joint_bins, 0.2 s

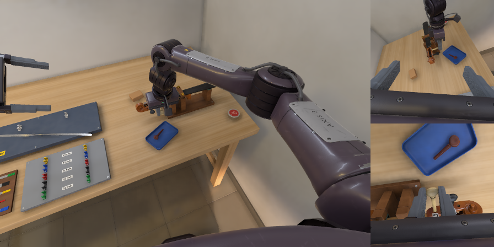R joints 79 9 -83 56 -75 -17 123, 627 -21 85, 21 8 -97, -16 99 5, 20. L joints 123 72 -125 89 -34 56 -146, 563 273 321, 23 -85 -47, -90 -1 -43, 110. Torso joints 730. Camera 130 -13 634, 60 -13 -79, -20 -98 0

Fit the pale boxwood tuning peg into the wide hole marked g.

129 126 128 123 129 129 126 0 128 128 128 128 128 128 128 255 128
